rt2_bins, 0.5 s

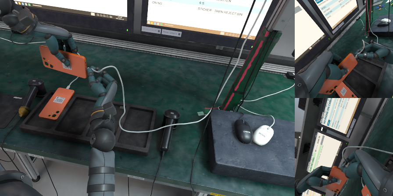R 463 93 1044, 24 92 32, 97 -24 -4, 0, tips 16 48 122, 15 61 126, 7 45 63, -10 43 56, -22 42 51. L 455 174 1052, 1 -18 -98, -96 26 -6, 3, tips 16 -46 123, 21 -67 127, 4 -61 126, -13 -58 122, -25 -50 107. Camera 70 -272 1409, 69 29 -66, 45 -89 8

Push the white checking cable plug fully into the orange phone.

0 127 132 128 137 132 126 255 128 128 128 128 128 128 128 128 128 128 128 128 128 128 128 128 128 128 128 128 128 255 128 128 128 128 128 128 128 128 128 128 128 128 128 128 128
